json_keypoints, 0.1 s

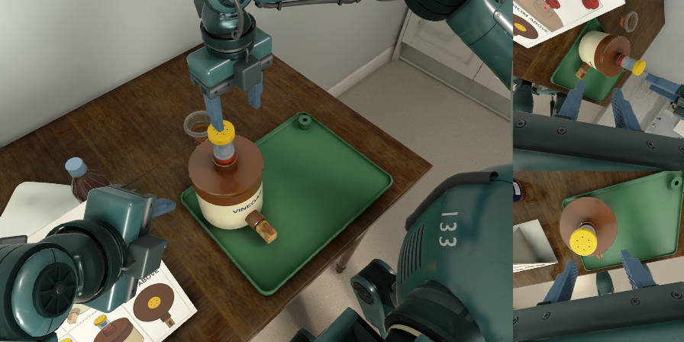R 454 74 294, -1 1 -100, 0 -100 -1, 64. L 359 272 303, 33 -55 -77, 38 -66 64, 40. Base. Camera 123 305 707, 44 -36 -82, -65 -76 -2
{"right": {"points": [455.3, 73.4, 413.6, 454.2, 116.4, 293.9, 454.3, 32.0, 293.4]}, "left": {"points": [318.6, 338.3, 394.9, 370.2, 252.4, 322.2, 347.0, 292.5, 283.5]}, "base": [0.0, 0.0, 0.000]}

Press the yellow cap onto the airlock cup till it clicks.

{"right": {"points": [420.2, 39.2, 422.5, 418.7, 82.1, 302.8, 418.7, -2.3, 302.3]}, "left": {"points": [318.5, 338.1, 394.9, 370.1, 252.4, 322.2, 346.9, 292.4, 283.5]}}
